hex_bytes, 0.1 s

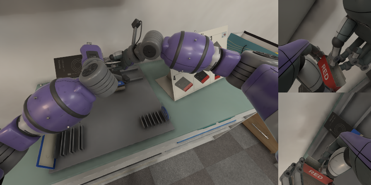R -150 271 398, -98 14 -12, 3 78 62, 1, tips 15 39 124, 24 54 126, 6 55 125, -10 40 65. L -185 267 386, -44 73 52, 16 63 -76, 81, tips 15 2 124, 24 -94 126, 6 -94 126, -10 -43 56. Base. Head -19 49. Camera 489, 0 76 65, 100 0 0

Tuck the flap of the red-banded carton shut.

7FD7E47FF800800800FFF8008008008008008008007F28018008008008008008008008008004FD800800800800800800800800800800800800800800800800800
